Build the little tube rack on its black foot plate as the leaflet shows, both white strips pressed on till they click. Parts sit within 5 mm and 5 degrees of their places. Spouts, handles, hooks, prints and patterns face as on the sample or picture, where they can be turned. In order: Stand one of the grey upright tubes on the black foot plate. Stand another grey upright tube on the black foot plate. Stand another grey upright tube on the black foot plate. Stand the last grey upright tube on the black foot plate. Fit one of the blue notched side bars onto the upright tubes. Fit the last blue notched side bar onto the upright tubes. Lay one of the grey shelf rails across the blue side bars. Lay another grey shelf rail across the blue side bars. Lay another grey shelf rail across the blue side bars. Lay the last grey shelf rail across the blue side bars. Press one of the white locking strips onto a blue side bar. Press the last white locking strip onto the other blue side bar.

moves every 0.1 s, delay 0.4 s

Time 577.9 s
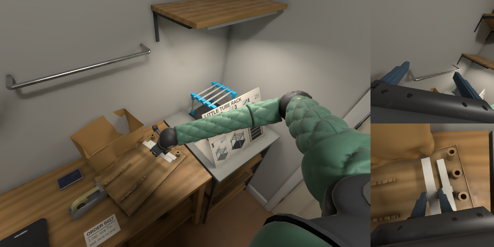C545 R464686385460586531562500579029e605601370 L372533331504507600600494497110e315549165 E478545

R534464531500503500500
R534465531
R535468532500502500500e523476491
R536470535500503500500e521477491
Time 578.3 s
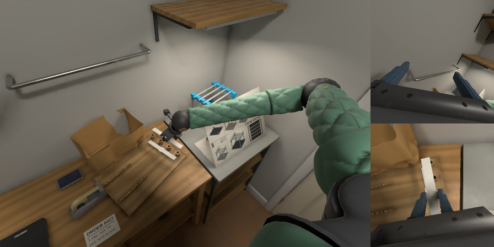C545 R478670396461587532564500577029e618587369 L372533331504507600600494497110e315549165 E478545

R536473536500503500500e518481491
R536477537500503500500e516486491
R537480539500503500500e515488491
R538485540501503500500e511490493
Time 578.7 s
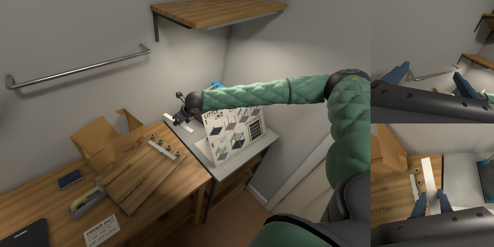C545 R492657410462587533566500575029e630576364 L372533331504507600600494497110e315548164 E478545

R538489541
R538494542500503499500
R537496543
R537499544500502500500
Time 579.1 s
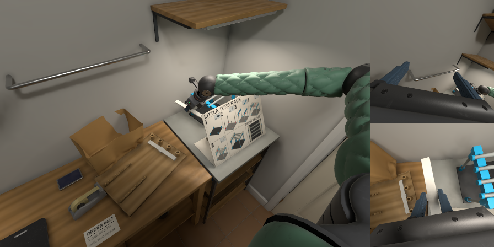C545 R507647427464587534570501572029e639569359 L372533331504507600600494497110e315548164 E478545

R538501543501502500500e498498502
R538502542501502500500
R536502542
R537504541500501500500
